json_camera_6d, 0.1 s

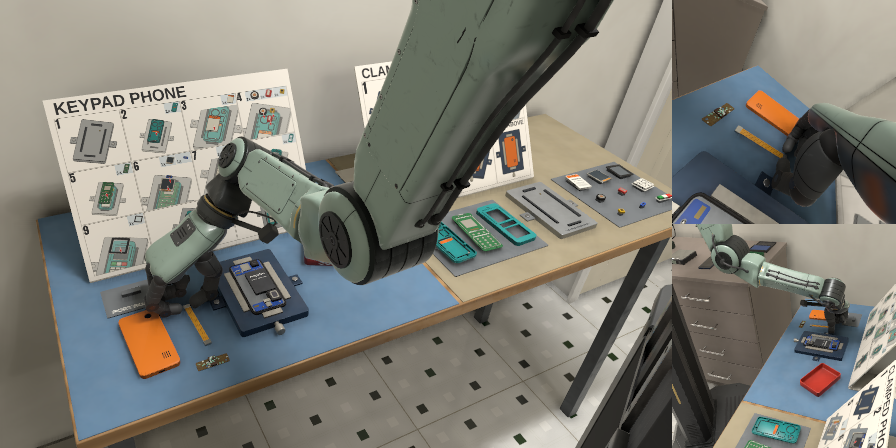R -244 137 927, -7 80 60, -86 26 -44, 3, tips 22 41 129, 24 72 131, 8 52 89, -13 49 80. Camera 682, 7 -80 -60
{"arm": {"position": [-0.244, 0.137, 0.927], "rotation": [0.504, 0.549, -0.667, -0.861, 0.258, -0.438], "gripper": 0.003, "thumb": [0.022, 0.041, 0.129], "index": [0.024, 0.072, 0.131], "middle": [0.008, 0.052, 0.089], "ring": [-0.013, 0.049, 0.080]}}

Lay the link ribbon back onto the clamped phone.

{"arm": {"position": [-0.244, 0.137, 0.928], "rotation": [0.502, 0.549, -0.668, -0.862, 0.257, -0.436], "gripper": 0.000, "thumb": [0.022, 0.044, 0.129], "index": [0.024, 0.069, 0.131], "middle": [0.008, 0.053, 0.089], "ring": [-0.013, 0.049, 0.079]}}
